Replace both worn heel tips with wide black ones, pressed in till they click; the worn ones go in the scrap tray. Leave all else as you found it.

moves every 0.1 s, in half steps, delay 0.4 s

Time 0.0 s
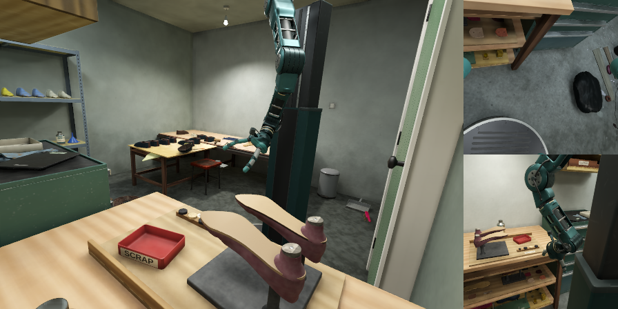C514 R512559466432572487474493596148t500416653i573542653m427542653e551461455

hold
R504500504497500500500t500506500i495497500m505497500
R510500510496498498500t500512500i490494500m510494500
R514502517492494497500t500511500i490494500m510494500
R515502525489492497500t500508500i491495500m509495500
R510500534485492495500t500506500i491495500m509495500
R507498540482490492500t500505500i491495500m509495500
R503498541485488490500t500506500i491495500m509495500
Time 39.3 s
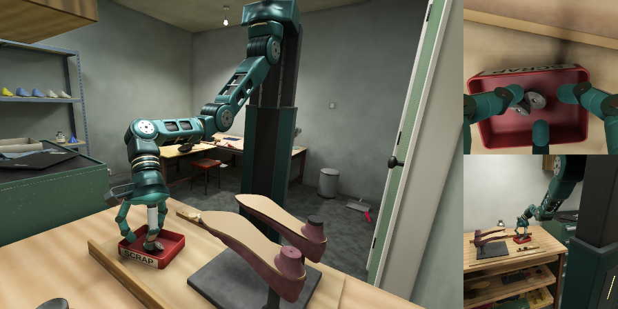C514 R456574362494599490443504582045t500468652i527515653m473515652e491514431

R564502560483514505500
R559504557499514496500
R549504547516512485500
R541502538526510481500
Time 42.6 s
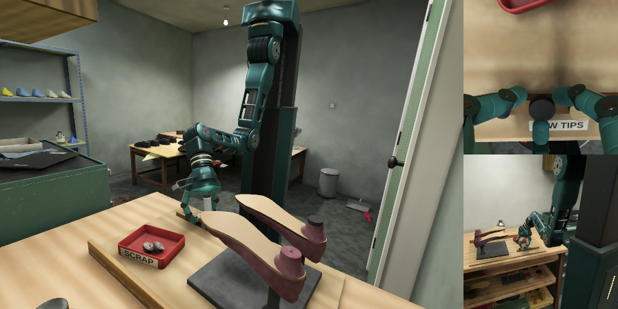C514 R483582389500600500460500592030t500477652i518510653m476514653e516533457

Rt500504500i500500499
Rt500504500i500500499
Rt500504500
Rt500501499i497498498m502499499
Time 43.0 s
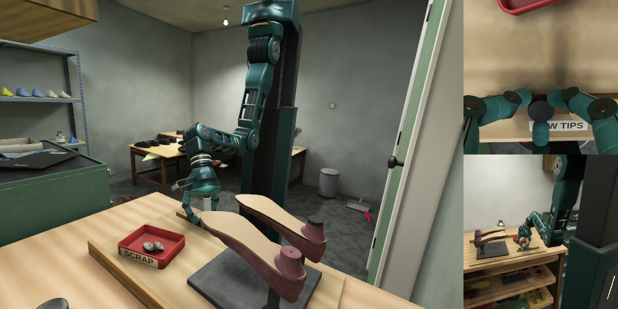C514 R483582389500600500460500592025t500482652i514508653m475514653e516533457

Rt500505497i490494495m509495496
Rt500509495i485491492m516491494
Rt500511494i484491491m518490492
Rt500507497i488494494m513493495
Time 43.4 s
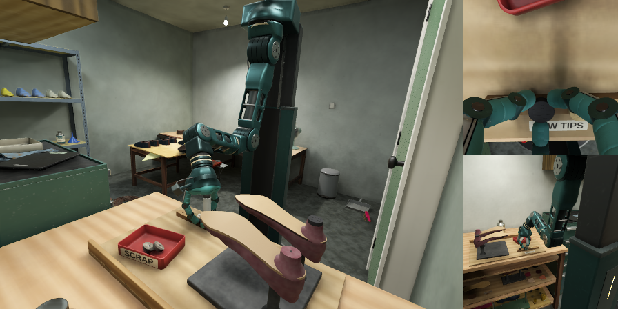C514 R483582389500600500460500592024t500485652i514508652m475515653e516533457

R501490501i490494495
R501476501
R500466500t500506497m512493495
R500462500
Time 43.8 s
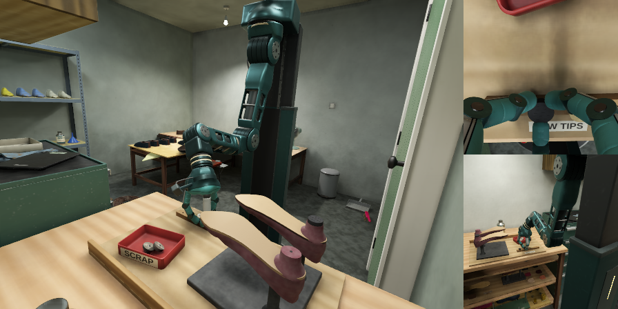C514 R483582389500600500460500592020t500486651i512507652m476514652e516533457

R500474500
R500490500
hold
hold
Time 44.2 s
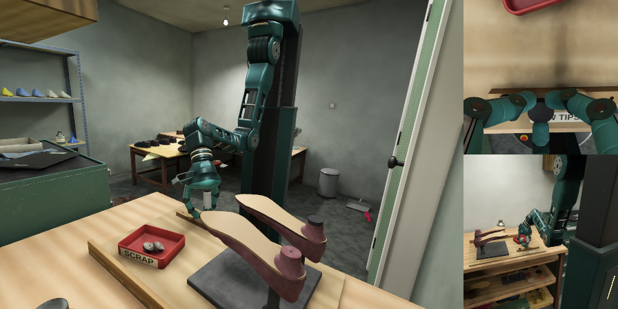C514 R483576389500600500460500592021t500486651i512507652m476514652e516533456

R507480488499500501500
R515458472494500503500
R524438458484500507500
R530428450476502509500
R533424450471502510500i489495495
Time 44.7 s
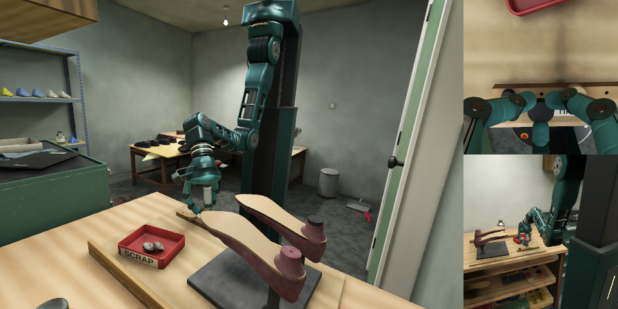C514 R484573388500600500460500592021t500486651i512507652m476514652e515533456

R533424447470502509500t500507497i488495494m513493495
R536428442473502506500i488495494m513493495
R538432435480502502500i488495494m513493495
R541440426487502498500i488495494m514493494
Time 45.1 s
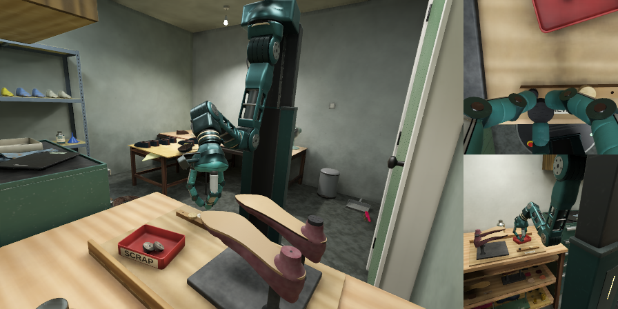C514 R490559378493599484461512591021t500486651i512507652m476514652e517533454

R545452419493502496500i488495494
R548466414495502494500i488495494
R550476413496502493500i488495494
R550488410504502493500i488495494m514492494
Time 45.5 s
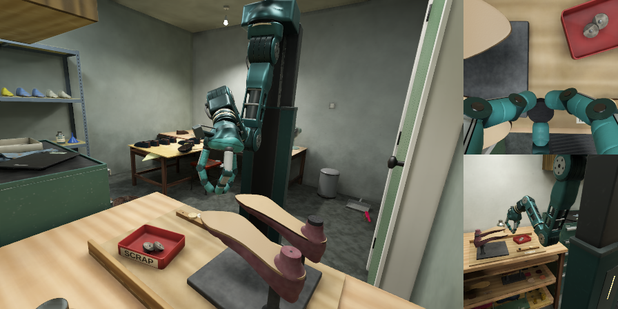C514 R496546366491595471461524589020t500486651i512507652m476514652e518531448

R550496410514502492500t500509496i486494492m516491493
R548500411524500494500t500510495i484493491m518490492
R545502417530500494500i484493491
R542502422528502495500i485494492
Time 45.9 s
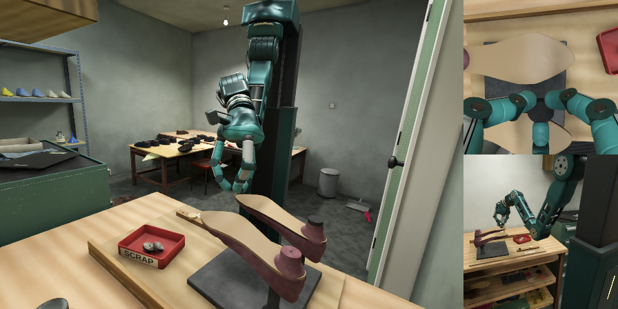C514 R508539346495595470464526590020t500486651i512507652m476514652e518524433

R538502426527502497500i485494492
R533500436520502498500i485494492
R529500449510500499500i485494492
R519500468504500499500i485494492
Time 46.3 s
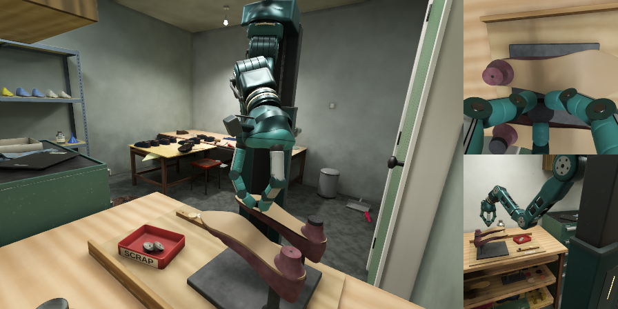C514 R517539330499599487466512593020t500486651i512507652m476514652e521508412

R506500486i484494492
Ri484494492
Ri484494492
Ri484495492m518490492
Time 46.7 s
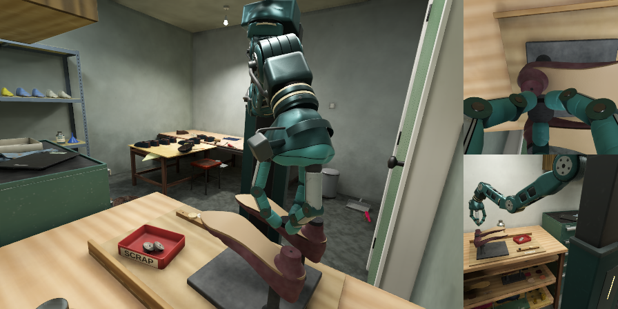C514 R525539318500600500467500594020t500486651i512507652m476514652e523492399

Ri484495492m518490492
R500504500i484495492
R500518500i484495492
R500532500i484495492
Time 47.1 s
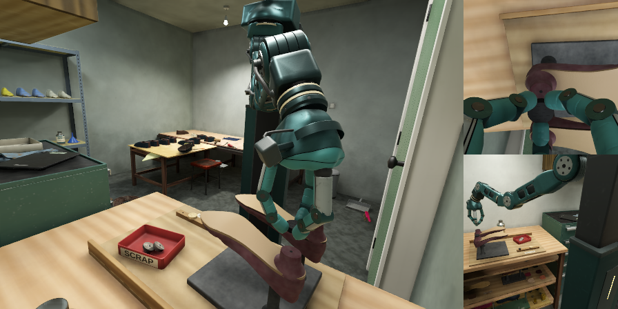C514 R525539317500600500467500594020t500486651i512507652m476514652e523491399

R500534500t499509496i484495492
R499528499t499509496i484495492
R500522500t499509496i484495492
R500516500t499509495i484495491
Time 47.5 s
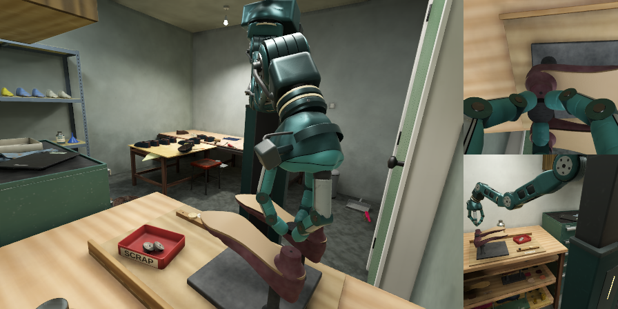C514 R525542317500600500467500594020t500486651i512507652m476514652e523492399

R499518501i484495492
R500522500t499509496i484496492
Rt499509496i484496492m518490492
R500516500t499508496i484496492m518490492
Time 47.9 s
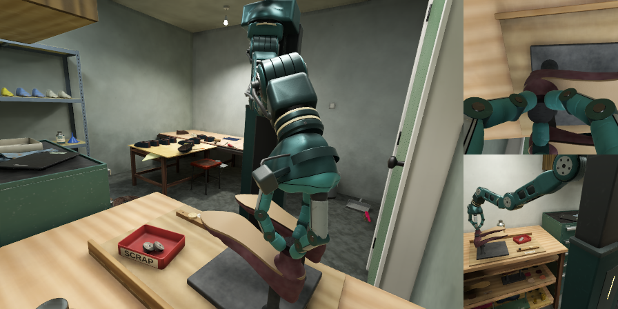C514 R524547317500600500467500594020t500486651i512507652m476514652e523492400

Rt499509496i484496492
Rt499509496i485496492
R500518500t499512494i481494489m522488489
R500524500t499517491i475490484m528484484
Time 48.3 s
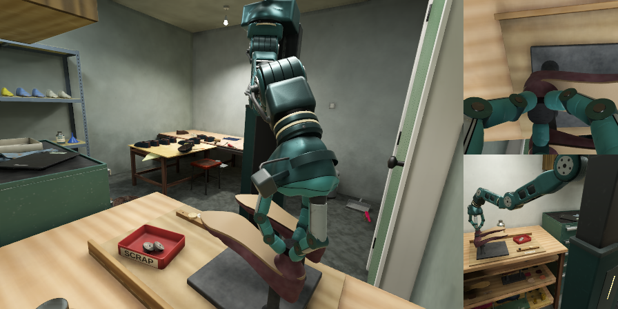C514 R524548317500600500467501594020t500486651i512507651m476514652e523492399

R499532501t499517490i474490484m529484483
R500540503t499517490i474490484m528484484
R500544503t500518490i475486483m528484486
hold
hold
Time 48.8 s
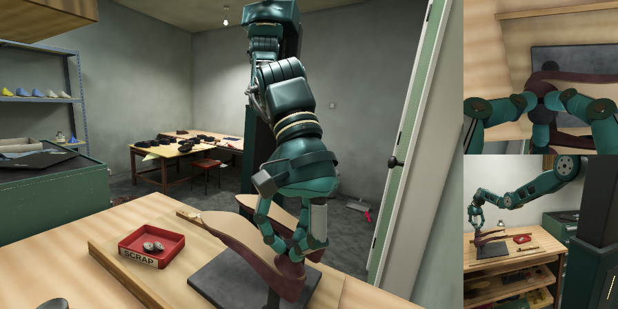C514 R524548317500600499467501594019t500487651i511506651m476514651e523491399

R501532504
hold
R501530504
R501522504
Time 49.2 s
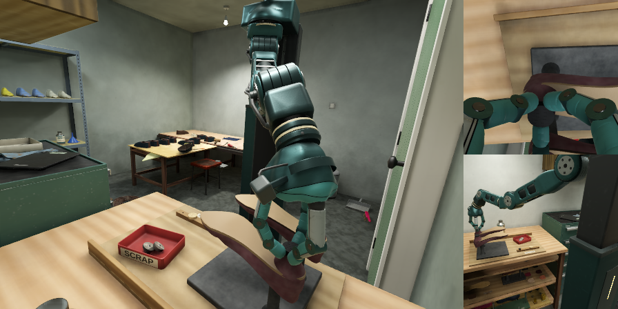C514 R524550317501600499467501594018t500489650i511506650m475514651e523491399

R501512504
R501502504
R501496504
R501496501
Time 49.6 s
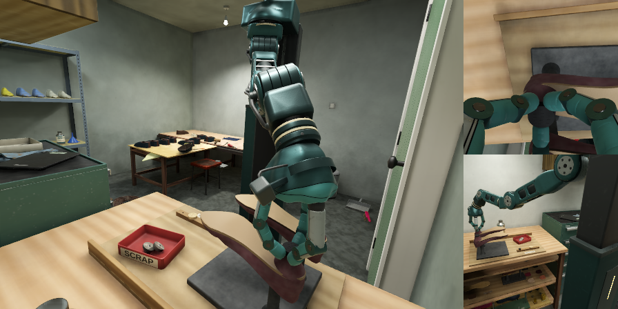C514 R524550317501600499467501594018t500488650i511506650m475514651e523492399

R501496501
hold
hold
Rt500512493i482490488m521488490
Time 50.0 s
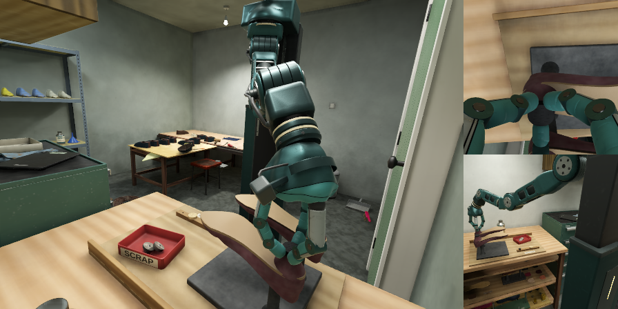C514 R524550317500600500467500594018t500488650i511506651m475514652e523492400

Rt500504498i494497497m506496498
Rt500499500i501500500m499500500
Rt500499500
Rt500499500i501501500m499501500
Rt500498500i501501500m498501500
Rt500491500i507504500m495503500
Rt500482501i516509500m491505500
